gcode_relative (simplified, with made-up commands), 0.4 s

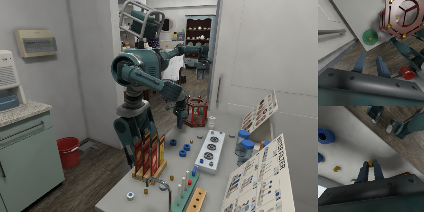R 317 -43 868, 1 1 -100, -69 72 0, 16. L 361 340 1112, 0 0 -100, -76 -65 0, 33. Base. Camera 592 -1092 1436, -35 86 -37, 93 38 1

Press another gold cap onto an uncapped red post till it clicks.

T1 G91 G1 X-3.0 Y52.8 Z77.5 A0.0 B0.0 C4.9 S0.0
